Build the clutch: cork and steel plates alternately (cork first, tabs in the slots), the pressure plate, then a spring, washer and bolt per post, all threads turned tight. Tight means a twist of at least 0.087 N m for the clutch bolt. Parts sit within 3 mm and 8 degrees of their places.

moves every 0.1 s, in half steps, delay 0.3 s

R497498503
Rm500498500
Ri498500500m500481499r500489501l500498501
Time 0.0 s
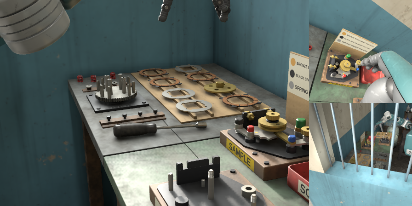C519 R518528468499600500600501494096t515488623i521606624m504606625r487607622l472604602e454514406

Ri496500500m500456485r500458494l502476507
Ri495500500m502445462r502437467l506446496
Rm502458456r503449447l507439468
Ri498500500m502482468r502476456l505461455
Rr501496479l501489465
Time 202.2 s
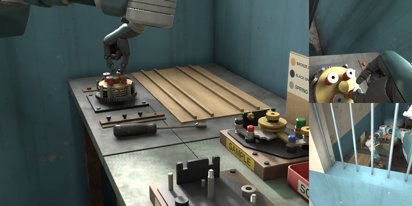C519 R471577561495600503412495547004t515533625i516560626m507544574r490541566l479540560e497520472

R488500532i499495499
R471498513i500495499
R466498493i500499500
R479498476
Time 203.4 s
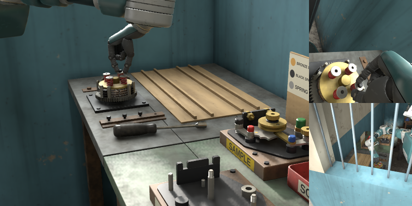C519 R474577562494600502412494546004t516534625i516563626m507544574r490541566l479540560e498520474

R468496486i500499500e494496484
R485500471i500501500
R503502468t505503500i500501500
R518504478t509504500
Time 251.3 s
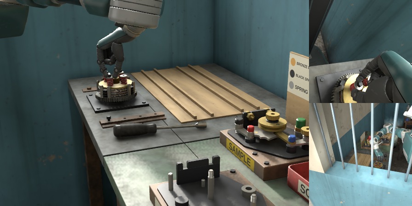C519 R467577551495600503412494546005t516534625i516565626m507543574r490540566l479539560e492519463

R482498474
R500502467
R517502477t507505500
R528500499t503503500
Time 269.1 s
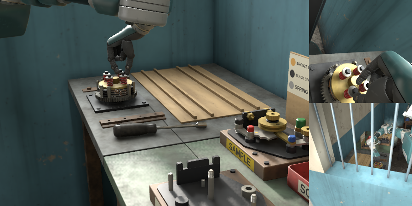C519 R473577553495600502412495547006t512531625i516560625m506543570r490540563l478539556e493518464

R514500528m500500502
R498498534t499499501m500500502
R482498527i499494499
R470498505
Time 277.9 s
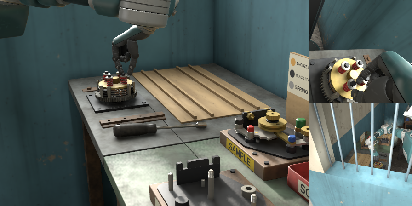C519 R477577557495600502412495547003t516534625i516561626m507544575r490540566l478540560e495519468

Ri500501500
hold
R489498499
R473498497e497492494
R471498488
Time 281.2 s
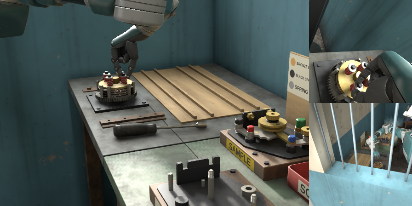C519 R477577553495600502412494546005t516533624i516563626m507544575r490540566l478540560e493518465

R468496486
R482498474
R502502469
R517504477t506505499
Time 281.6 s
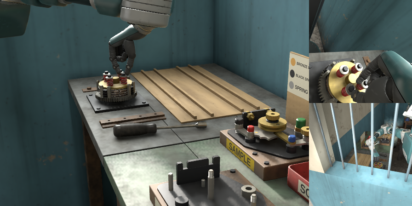C519 R473577555496600503412495547007t512530625i516560626m507544575r490540566l478540560e494519466

R530502497e501494501
R520500517t500501500i500501500
R500498527
R494500527t499499500i499497499
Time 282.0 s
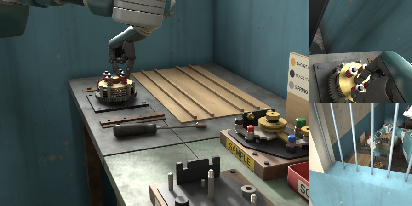C519 R476577551495600502412494547003t516534624i516561626m507544575r490540566l478540560e492518463

R494500514i500496499
hold
Ri500499500
Ri500501500
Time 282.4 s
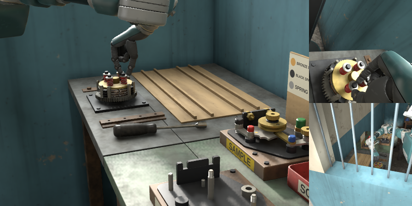C519 R476577555495600502412495547004t515533624i515560625m507544575r490540566l478540560e494518467

Ri500501500
R497498503t500499500i500502500
R497490503
R497480500
R497478500
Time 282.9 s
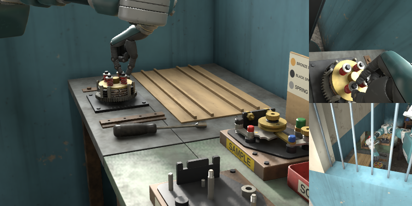C519 R476577555495600503412495547004t515533624i516560625m507544575r490540566l478540560e494518466

R499482501
R499488501
hold
hold
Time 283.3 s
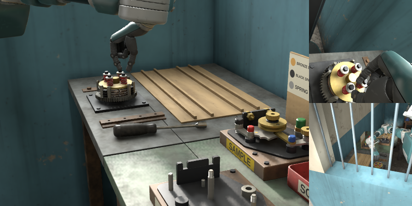C519 R476573555495600503412495547005t515532624i516561625m507544575r490540566l478540560e494517466

hold
Rt500498501i499503501
Rt500489502i499513502
Rt500474503i499529502
Rt500464499i499537498
Rt500467497i500530496
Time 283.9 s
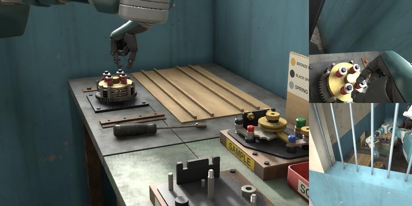C519 R476572555495600503412495547007t515531625i515563626m507544575r490540566l478540560e494517466

Rt500479496i501517496
hold
hold
hold
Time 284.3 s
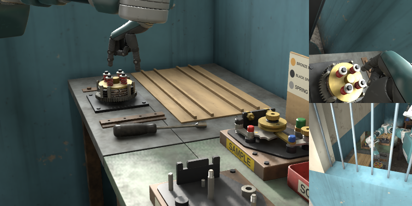C519 R476572555495600503412495547064t515494625i514602625m506544575r490540566l478540560e494517466

R496500501500498500500t500505501i500495501
R496502501500496500500t500511502i500489502
R496504501499494499500t500515501i500489501
R497504500499492499500t500513497i500487496
R499502501500490500500t500510493i500488491
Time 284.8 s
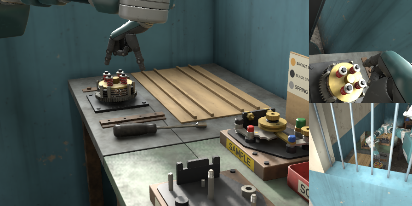C519 R476573555495600503411495546067t515491624i515602625m506544575r490540566l478540560e494517466

R496504501500488500500t500510486i500487484
R496504501500486500500t501510485i501489486
R496504501500486500500t501510489i501490492
R496504501500484500500t501512494i501490497
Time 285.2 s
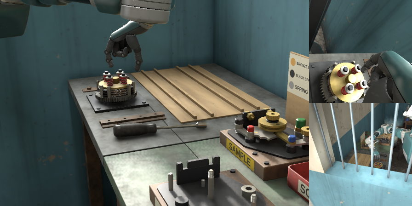C519 R476573555495600502409495540041t515508620i515584619m506544575r490540566l478540560e495518468

R496504501500484500500t501510498i501489500
R497504500500484500500t501511499
R497504500499486499500t501507500i501495500
R496504501499486499500i501496500
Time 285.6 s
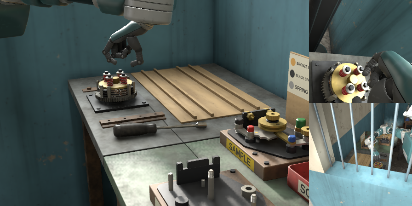C519 R475574555495600502405495530021t516521607i517570608m506544575r490540566l478540560e497519472

R497504503500484500500t500500501i500499499e508494515
R497506500500484500500t500497499i501496498m500500499r500500499l501500499
R497504500500486500500t500498500i500499500m499500500r501500500l501500500
R496504501500486500500t500500499r501500500
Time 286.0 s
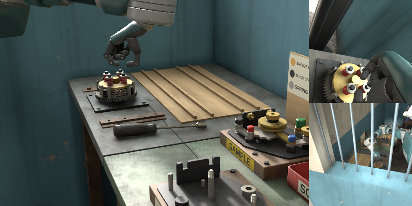C519 R475575555495600501402495519008t517530607i518563608m507544574r490540566l478540560e498519475

R496504501500486500500t500504499i500499500m500500499r500500499l500500499
R496504501499486499500t500502500i499500500m501500500r499500500l500499500
R496504501499488499500i500499500
R499504501500490500500t500503499i500497499m500500499r500500499l500500499
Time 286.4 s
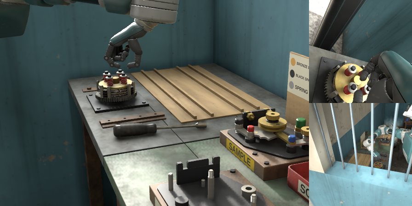C519 R475577555495600500400495508009t517528606i518562608m506543574r491540566l479539559e500519478

R497504500500492500500t500501500i500501500m499500501r500500501l500500501
R497502500500494500500l500500501
R496500501t500500501m500500501r500500501l500500501
hold
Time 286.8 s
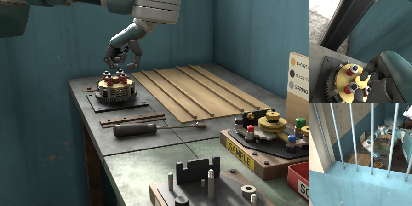C519 R475578555495600500400495500005t517532606i518560607m507543573r490540565l479539559e500520480

hold
hold
R499506499
R499514496
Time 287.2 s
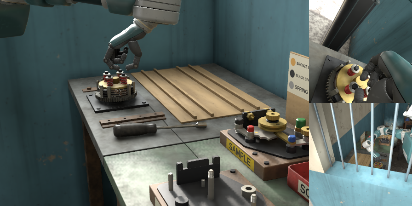C519 R475578555495600500400495497006t517532607i518562608m506543574r490540566l478539560e500520481

R499516496
R497514500
R497508500
hold
R497500500
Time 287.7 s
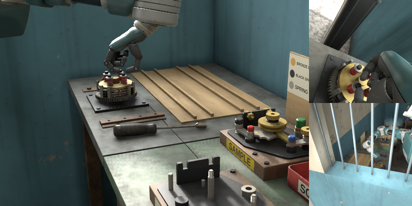C519 R475581554495600500400494498006t517532607i518562608m506543574r490540566l478539560e500521480

hold
Rt500503500i500497500
Rt500505500i500495500
hold
Ri500495500
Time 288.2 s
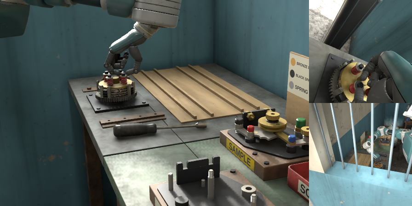C519 R475582554495600500400495498005t517533607i518562608m506543574r490540566l478539560e500521480

Rt500497500i500495500
Rt501500498i501497498
Rt501509494i502491494m500500497r500500498l500500498
Rt502517490i503485489r500500497l501500497
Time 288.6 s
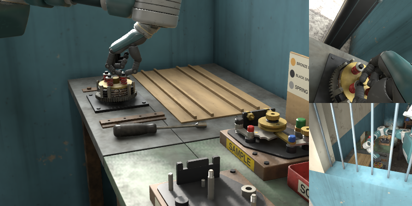C519 R475581554494600500400494498000t517535607i518557608m506543574r490540566l478539560e500521480

Rt502518489i504483487m500500497r500500497
Rt502519489i504481487m500500497r500500497l501501497
Rm500500497r500500497
Rm500500497r500500497l501500498
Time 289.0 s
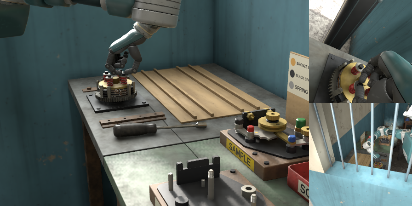C519 R475581554495600500400495498000t518536606i519557608m506543571r490540564l479539557e500521480

Rm500500497r500500497l500500498
R499500501500502500500
R499500501500518500500m500500497r500501497l500500498
R499500501501538499500
R500500500501558499500t503519488m500500497l500501498
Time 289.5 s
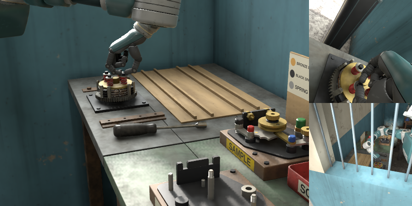C519 R475581554495600500400495498000t518536606i519557608m507543567r490540560l479540554e500521480

R500500500500570500500
R500500500500576500500m500501498r500501499e465486432
R500500500500576500500
R500500500501576499500
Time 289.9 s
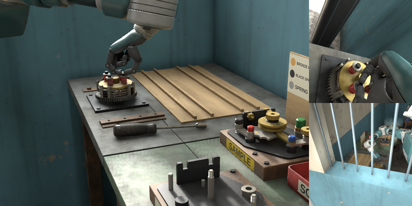C519 R475581554495600502404495529000t517536606i519557608m507543564r490541557l479540552e496521470

R500500500503572500500m500501500r499501499l500501499
R500500500501546501500
R499500501501518501500
hold
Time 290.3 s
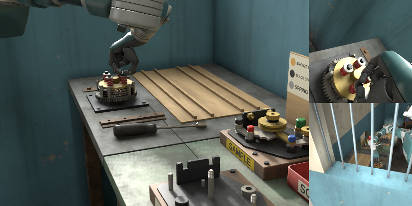C519 R475581554497600504433496574000t516536606i518557609m507544563r490541557l478541551e488518457

hold
R499502501499518499500
R500502500499534499500
R499500499500540500500
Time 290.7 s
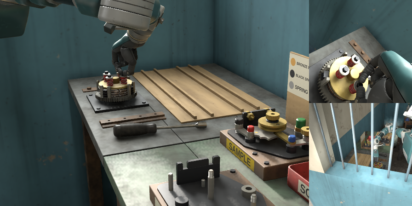C519 R475581554497600505444494583000t515536606i518557609m507545563r490542556l478542551e487518455

R499500499500538500500
R497500500500524500500
R496500498500510500500
hold
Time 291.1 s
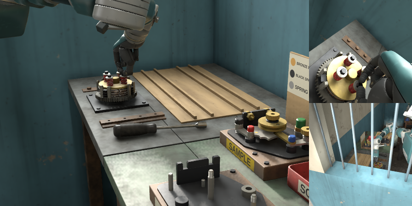C519 R476581554498600505464495593000t515536606i518557608m507545563r490542556l478542551e483517451

Rt505517489i504483487r500501500
Rt504514492i503486491
Rt501505497i501495497
Rt500499500i500501500r500499500
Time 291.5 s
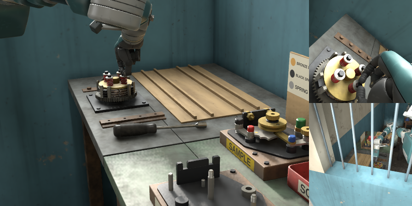C519 R476581554499600505471495596000t515536606i518557608m507545563r490543556l478542551e483516450

Rt500498500
Rt500497500i500502500
R496502501t500497500i500502500
Rt500496500i499505499m500499502r500500501l500499501
Rt501497500i499505499m500499505r500498503l501497503
Rm500498507r500499506l500499504
Rt502500500i500501500m500499507r500499504l501499503
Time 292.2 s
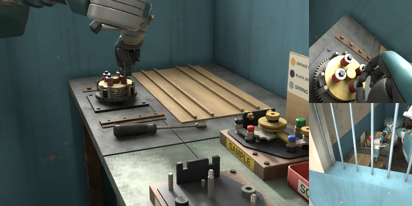C519 R476581554499600505471495596005t515533606i518560608m507545563r490542556l478542551e483517450

Rm500500506r500500503l501500505
Rr500500502
R499500501500496500500i500499500r500500502l500500504
R499500501500478500500m500500501r500500502
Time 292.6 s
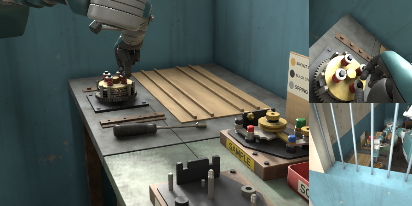C519 R476581554499600505471495596007t517531606i518563607m507543571r490540561l479539555e483517450

R497500503500458500500r500500502e519500521
R497500503499438499500m500500501r500500502
R497498503499424499500r500500502
R494498503500418500500
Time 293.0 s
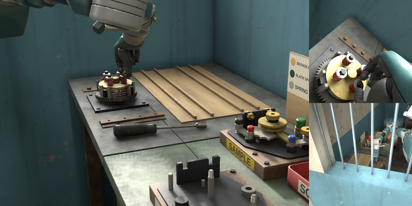C519 R476582554498600505457495590007t518532606i518563608m507543573r490540564l478539559e485517453

R494500503500416500500
R496500501500416500500e541506573
R496500501499420499500
R497498503499430499500
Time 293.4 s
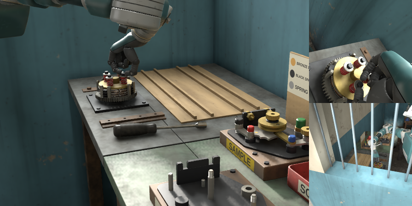C519 R475582554496600503414495551006t518532606i518563608m507543574r490540566l478539559e493520465

R497498500499444499500
R497498500499468499500
R497500500
hold
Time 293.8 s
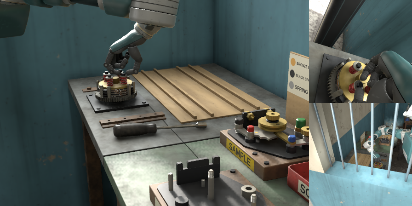C519 R475581554495600500400495502007t518532606i518563608m507543574r490540566l478539559e500521479

hold
hold
hold
R499500501500516500500
R499500501500534500500
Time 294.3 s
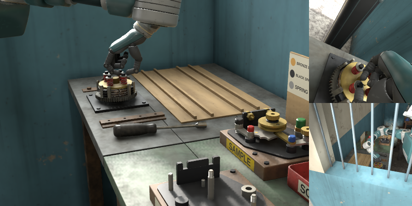C519 R475581554495600500400495497007t518532606i518563608m507543574r490540566l478539559e500521480

R497500500501542501500
R497500500501542501500
R497500500500540500500
R499498501500538500500e484490464
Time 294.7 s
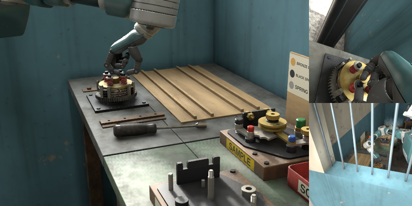C519 R475582554495600501402495517007t518532606i518563608m507543574r490540566l478539559e498521475

R499498501500524500500
hold
hold
hold
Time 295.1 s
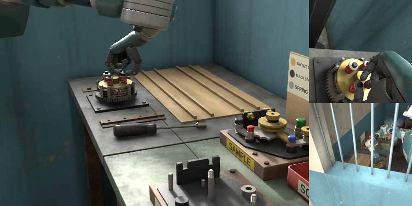C519 R475582554495600502409495541007t518532606i518563608m507543574r490540566l478539559e495520468

hold
Rt500504500i501495500
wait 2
Rt500502500i500495500
Rt500500501
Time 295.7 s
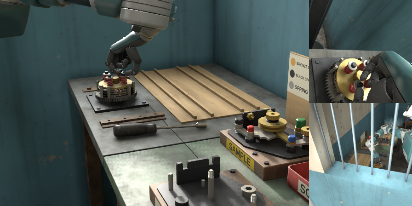C519 R475582554495600502409495541004t518533606i518560608m507543574r490540566l478539559e495520468

Rt500500499i500497499
Rt501508495i502491494m500500498r500501498l501500498
Rt502516490i503485489m500500497r500500497
Rt503518489i504483488m500500497l501500497
Rt502520488i504481487m500500497r500500497
Rm500500497r500500497l500500498
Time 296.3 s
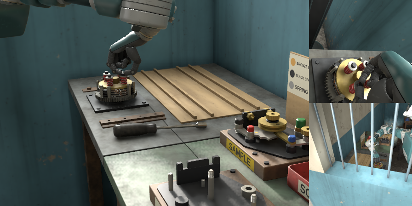C519 R475582555495600502409495541000t518536605i519556608m507543573r490541565l479539558e495520468

Rm500500497r500500497l500500498
Rm500500497r500500497l500500498
R497500500500508500500
R497500500500524500500m500500497r500501497l500501498
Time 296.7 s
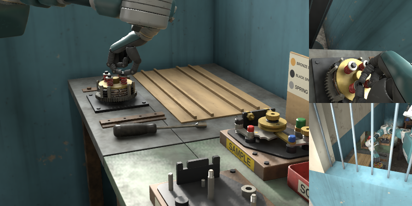C519 R475581554495600502409495541000t518536606i519557608m507544569r490540561l479540556e495520468

R499502501501538499500
R500502500501548499500i504480486m500500497l500501498
R500500500500542500500
R499500501500524500500t505519488m500501498r499501499l500501499
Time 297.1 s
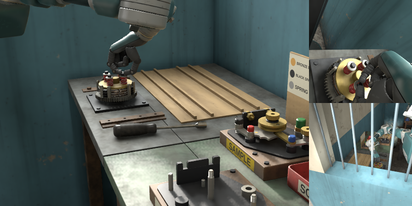C519 R475581554495600502414495551000t517536606i519557608m507544566r490541558l479540553e493519464

hold
hold
R499502501t504515491i503484489r500501499
Rt501505497i500494497r501500500
